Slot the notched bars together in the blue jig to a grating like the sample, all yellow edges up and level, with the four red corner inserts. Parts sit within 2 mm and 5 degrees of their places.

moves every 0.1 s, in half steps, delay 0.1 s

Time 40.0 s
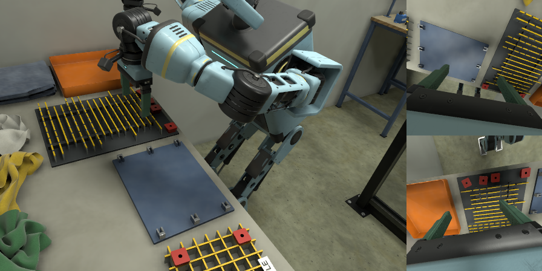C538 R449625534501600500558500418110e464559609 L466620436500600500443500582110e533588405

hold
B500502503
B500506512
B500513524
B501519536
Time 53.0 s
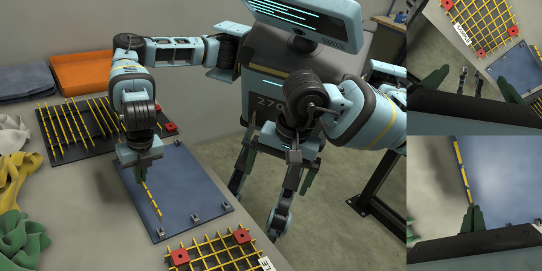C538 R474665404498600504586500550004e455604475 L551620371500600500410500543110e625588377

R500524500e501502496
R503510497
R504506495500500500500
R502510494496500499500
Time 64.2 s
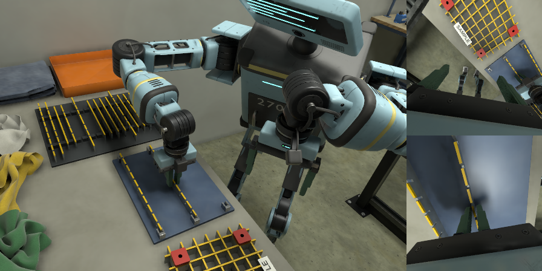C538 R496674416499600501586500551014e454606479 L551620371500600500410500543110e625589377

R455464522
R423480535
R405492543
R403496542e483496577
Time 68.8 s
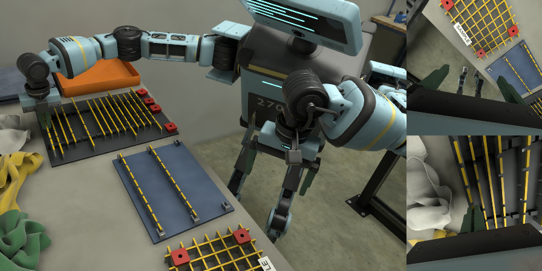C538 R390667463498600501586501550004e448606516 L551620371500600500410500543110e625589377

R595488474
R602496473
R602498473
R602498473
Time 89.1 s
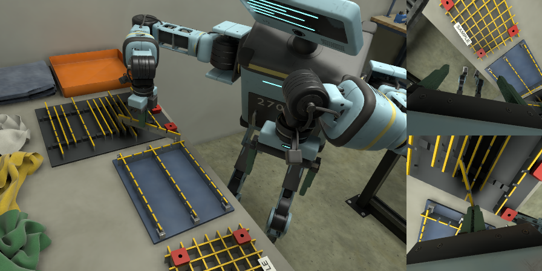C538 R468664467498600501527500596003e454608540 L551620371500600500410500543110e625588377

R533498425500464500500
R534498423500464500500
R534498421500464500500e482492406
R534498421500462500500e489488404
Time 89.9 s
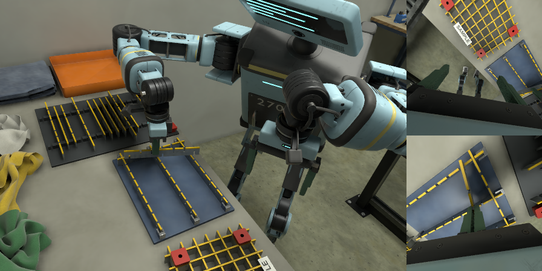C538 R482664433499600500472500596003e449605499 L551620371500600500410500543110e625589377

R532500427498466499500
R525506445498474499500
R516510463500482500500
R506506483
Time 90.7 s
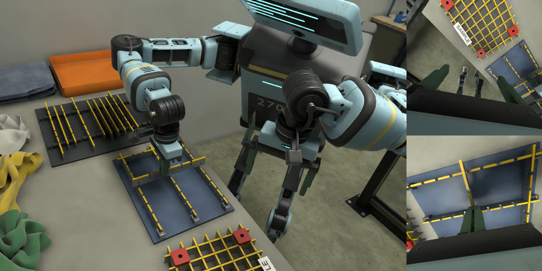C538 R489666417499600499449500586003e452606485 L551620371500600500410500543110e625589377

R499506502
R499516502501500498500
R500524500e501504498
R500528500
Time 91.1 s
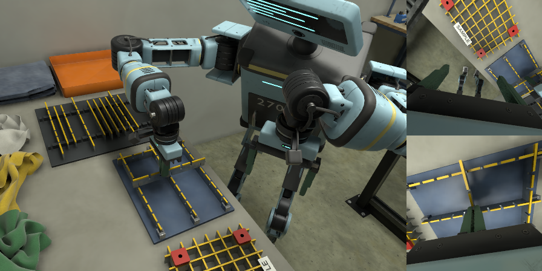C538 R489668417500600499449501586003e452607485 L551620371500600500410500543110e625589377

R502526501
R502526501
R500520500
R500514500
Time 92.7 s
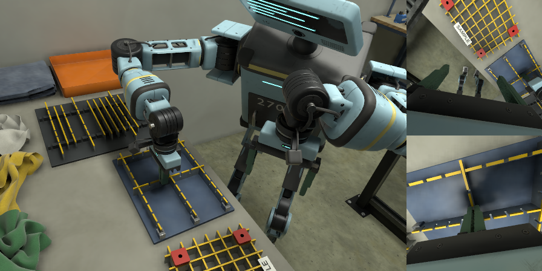C538 R489675417500600499449501586003e452609485 L551620371500600500410500543110e625589377

R500500500500500500510
hold
hold
R500496500
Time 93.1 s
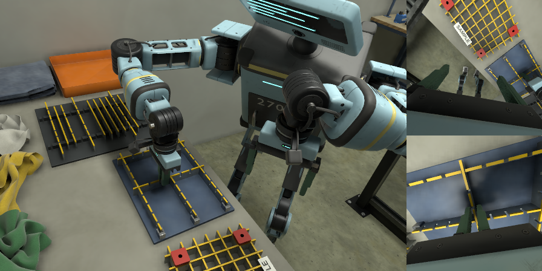C538 R489675417500600499449501586013e452609485 L551620371500600500410500543110e625589377

R500476500
R493458506500506500500
R467462526500518500500
R438478545500530500500
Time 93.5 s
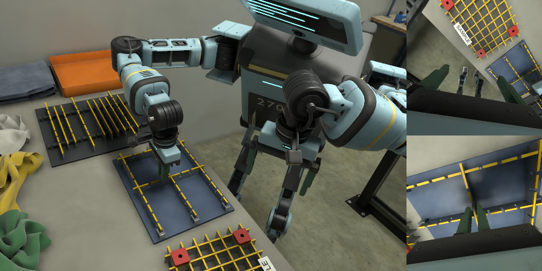C538 R486668420500600499455501589013e451607489 L552620371500600500410500543110e625589377

R426490553500536500500
R424496553500536500500
R424498553502536501500e492496576
R424500553502536501500e496496571
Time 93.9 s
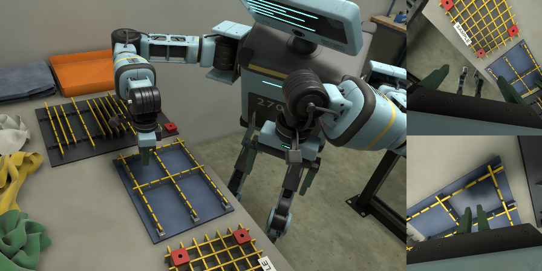C538 R470667431500600499480501598013e448607506 L551620371500600500410500543110e625588377

R424500553500536500500e500502566
R426502555500536500500e503504565
R424500554500536500500
R424500553502534501500
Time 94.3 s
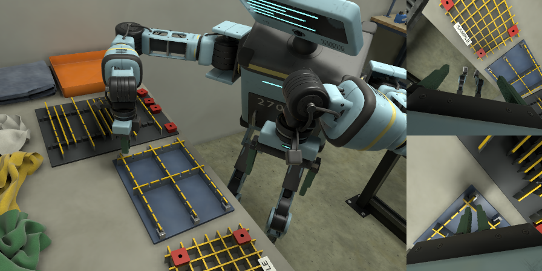C538 R453667443500600499508501600013e449607521 L551620371500600500410500543110e625589377

R424500553502536501500
R424500553500536500500
R426500553500536500500
R426500553500536500500
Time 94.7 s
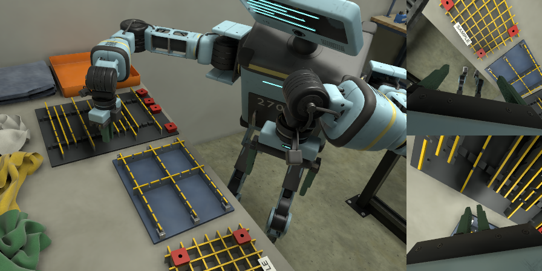C538 R437667455500600500534500594013e451608531 L551620371500600500410500543110e625589377

R424500553502536501500
R424500553502534501500
R426500553499534502500
R426500553499536502500
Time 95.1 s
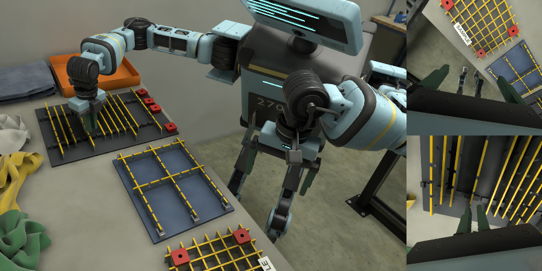C538 R420667467500600500558500581013e453608537 L551620371500600500410500543110e625589377

R424502553500536500500
R426502553502536501500
R427502551502536501500
R431502546499532502500
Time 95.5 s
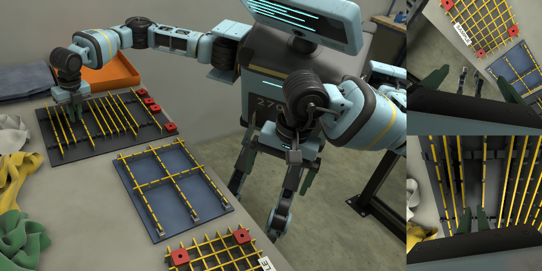C538 R404667478500600501578499562013e453608537 L551620371500600500410500543110e625589377

R447504538499526502500
R464504527502518501500
R481502512
R495500502499502502500
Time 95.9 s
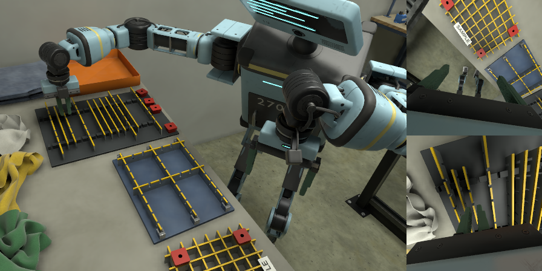C538 R395668484500600501586499551013e452608536 L551620371500600500410500543110e625589377

R500500500
hold
R501504498
R504518491
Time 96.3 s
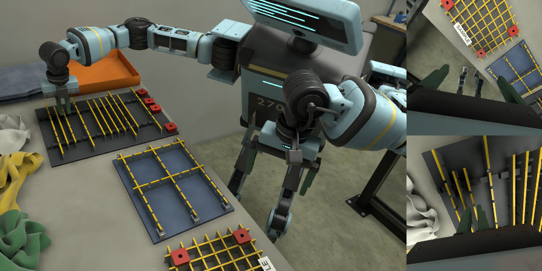C538 R395668484499600501586500550013e452608536 L551620371500600500410500543110e625588377

R508532486
R505534491
R501526498
R500516500
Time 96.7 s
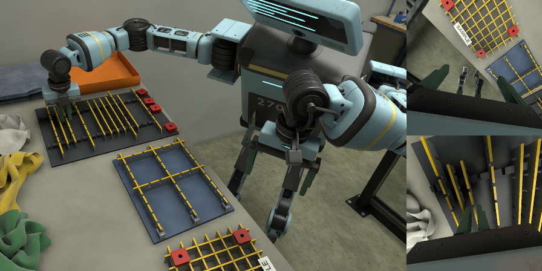C538 R396675482499600501586500550013e452609535 L551620371500600500410500543110e625589377

hold
R500502500
R500500500499500502487
hold
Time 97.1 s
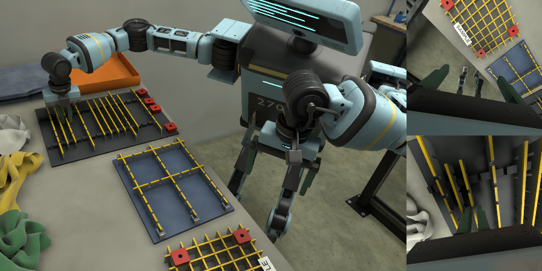C538 R396676482499600501586501551009e452609535 L551620371500600500410500543110e625588377

hold
hold
R500494500
R500470500
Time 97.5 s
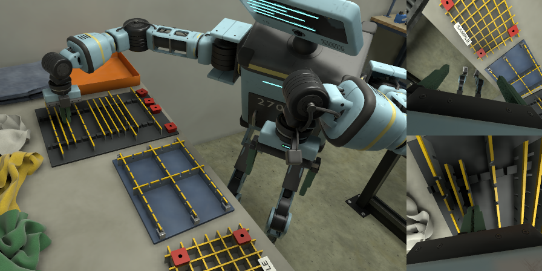C538 R396675483499600501586501550003e452609535 L551620371500600500410500543110e625589377

R507446494500498500500
R531446475500488500500
R554458454500476500500
R571476437501470498500
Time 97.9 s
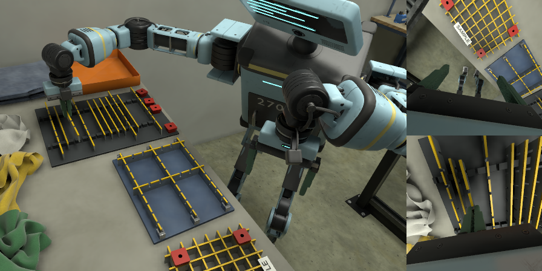C538 R402665477498600501581501558003e452608537 L551620371500600500410500543110e625588377

R582490431501468498500
R585498429500466500500
R583500429500466500500
R583500427499466497500
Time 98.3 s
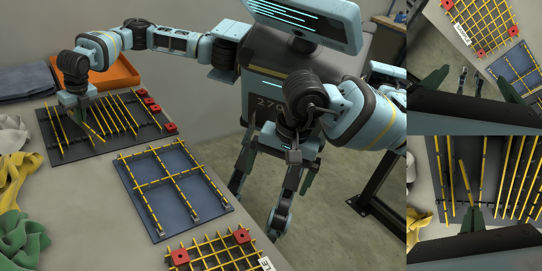C538 R420664462498600501564501577003e451608533 L551620371500600500410500543110e625588377

R585500428499466497500
R585498429500466500500e488498453
R583498429500466500500e490496447
R583498429500466500500e491500439
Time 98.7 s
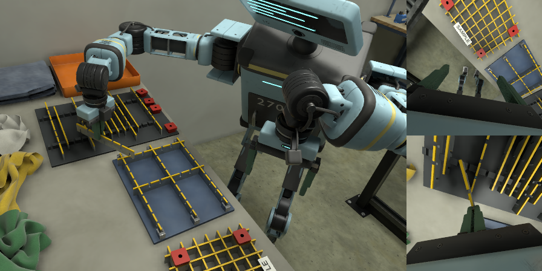C538 R438664446498600500542501591003e449608523 L551620371500600500410500543110e625588377

R585500429501466498500e493504433
R583498429501466498500e495500428
R583498429500466500500e499500423
R585498428498466499500e503502424
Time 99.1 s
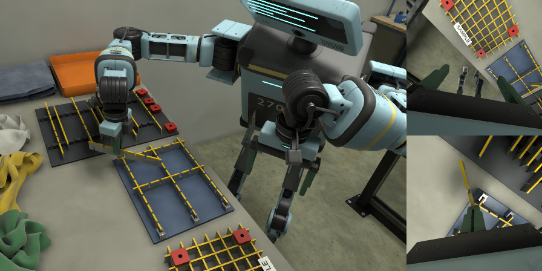C538 R457664431498600501517500599003e448609507 L551620371500600500410500543110e625589377

R585498428498466499500e509500416
R583500429500466500500e514502413
R582498431500466500500e519502411
R585498429500466500500e525500411
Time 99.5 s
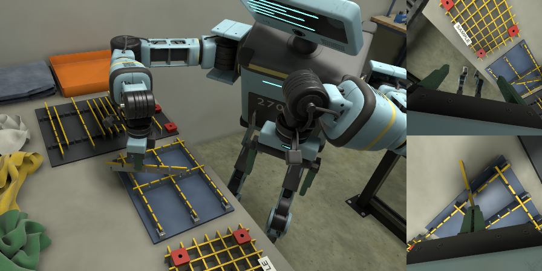C538 R475664415498600500491500600003e451609488 L551620371500600500410500543110e625589377

R582498431500466500500e532500411
R583498429498466499500e538500412
R582502431500466500500e544502412
R582500431500468500500e549500416
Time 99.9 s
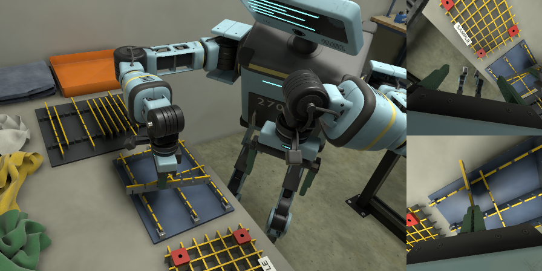C538 R494664399498600500465500594003e459609468 L551620371500600500410500543110e625588377

R574500436498470499500e550500425
R556504453498476499500e540502447
R534508472500486500500
R513506488
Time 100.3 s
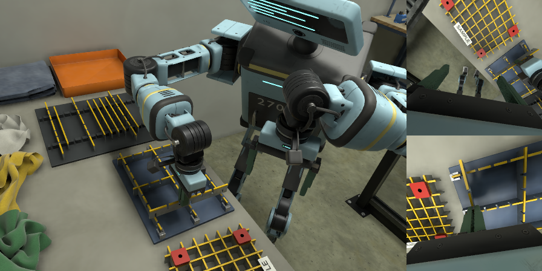C538 R506666389498600499449500586003e468610456 L552620371500600500410500543110e625588377

R503502497
hold
hold
R500506500500498496500
R498516499
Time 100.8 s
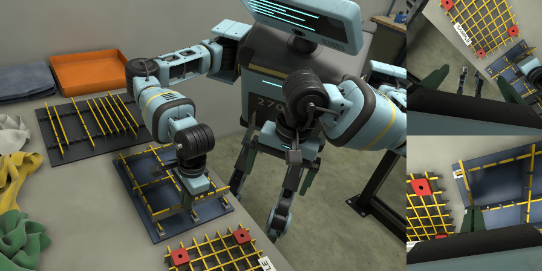C538 R506666388498600499449500586003e468610455 L551620371500600500410500543110e625588377

R498524499
R500528500501502498500
R502528501
R500524500500500500500
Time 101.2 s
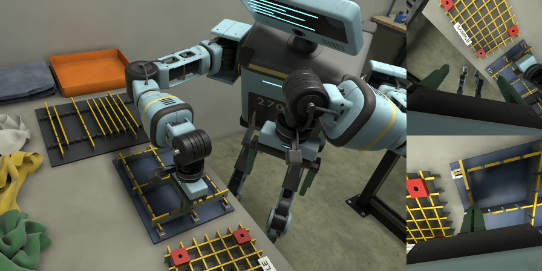C538 R506672388501600499449501586003e468614456 L551620371500600500410500543110e625588377

R500520500
R500514500
hold
hold
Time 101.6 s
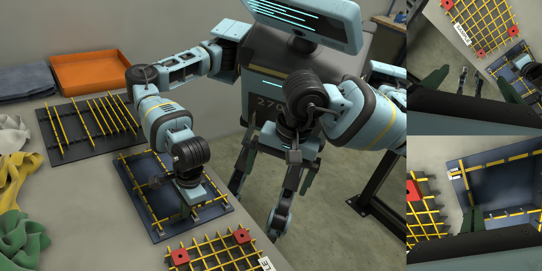C538 R506675388500600499449501586003e468615456 L551620371500600500410500543110e625588377

R500504500500500500515
R500504500500500500510
hold
hold
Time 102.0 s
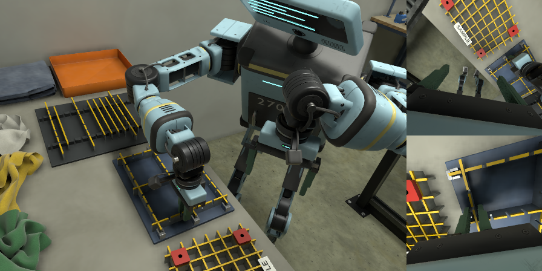C538 R506676388500600499449501586013e468616456 L551620371500600500410500543110e625588377

R502494501
R500474500
R495454507500504500500
R479460539500516500500e469476535
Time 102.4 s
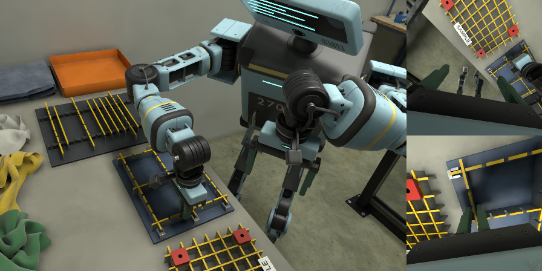C538 R506672388500600499449501586013e467613456 L551620371500600500410500543110e625588377

R460476571500530500500e449480566
R450490586501536498500
R448496587501536498500
R448500587502536501500
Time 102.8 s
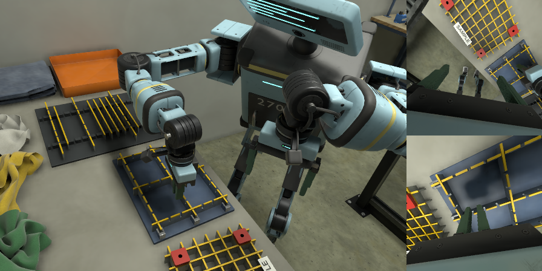C538 R498667403501600499469502595013e456611473 L551620371500600500410500543110e625589377

R450502586502536501500
R450502588502536501500
R450500588503536499500
R450500588501536498500
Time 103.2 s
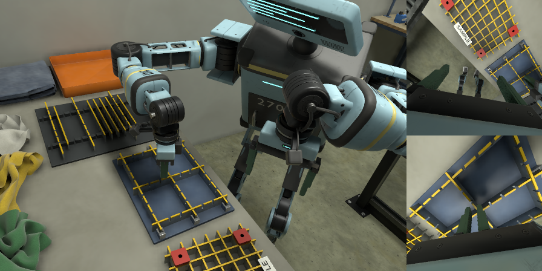C538 R486667422500600499496501600013e450611494 L551620371500600500410500543110e625589377

R450500588500536500500e488490605
R450500588502536501500e494488605
R450500586502536501500e502492601
R450502588502536501500e510494602
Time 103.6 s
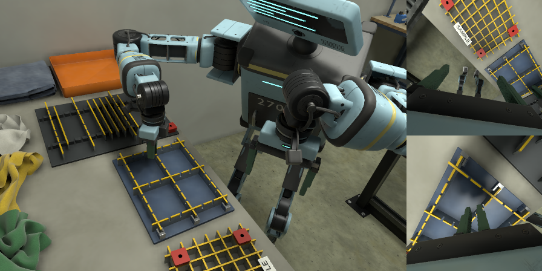C538 R475667442499600499524501597013e448610517 L551620371500600500410500543110e625589377

R448500587500536500500
R448500587500536500500
R450500588502536501500
R450500588503536499500
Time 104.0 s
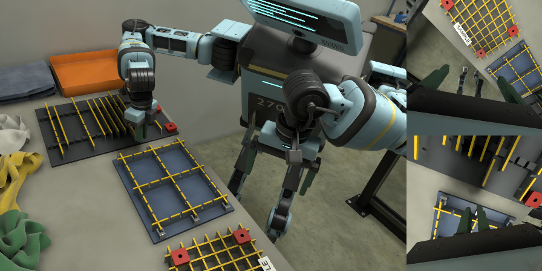C538 R465667458499600499547501588013e452608535 L551620371500600500410500543110e625589377

R450502586500536500500
R448502585500536500500
R450500588502536501500
R450500586502534501500e548496570
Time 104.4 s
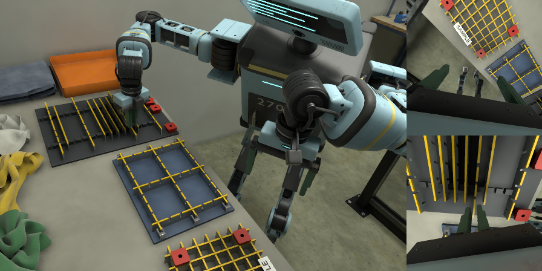C538 R453667480499600500572500570013e464605559 L551620371500600500410500543110e625589377

R455502579500532500500e545500556
R464506561500526500500e534496539
R475506542502518501500e521498523
R488502521
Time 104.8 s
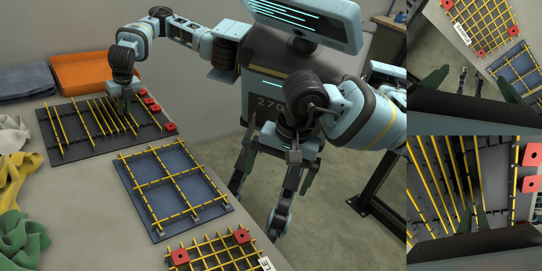C538 R445668495499600500584500554013e471605567 L551620371500600500410500543110e625589377

R495502507500502500500
hold
hold
R501516498
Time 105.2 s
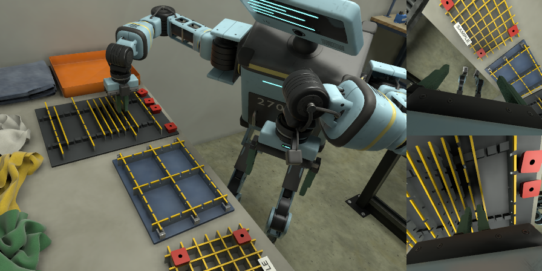C538 R443668497499600501586500550013e472605568 L551620371500600500410500543110e625588377

R501530498
R498532499
R499526502
R500516500
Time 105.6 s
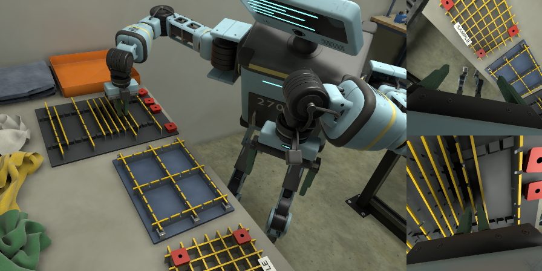C538 R443674497499600501586500551013e471605568 L551620371500600500410500543110e625588377

hold
hold
R500500500500500500487
hold
